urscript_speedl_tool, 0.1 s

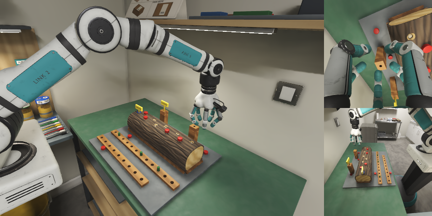R 207 378 659, 6 100 7, -85 2 53, 54, tips 0 -35 146, 33 -11 147, 20 28 146, -20 28 146, -33 -11 146. Base. Camera 561, 2 43 90, 100 -4 0

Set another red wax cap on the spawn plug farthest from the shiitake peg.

speedl(in_tool([-0.050, -0.107, 0.206, -0.06, 0.25, -0.05]), a=5)
rq_move(168)
set_thumb([0.000, 0.000, 0.000])
set_index([0.000, 0.000, 0.000])
set_middle([0.000, 0.000, 0.000])
set_ring([0.000, 0.000, 0.000])
set_little([0.000, 0.000, 0.000])
set_base([0.000, 0.000, 0.00])
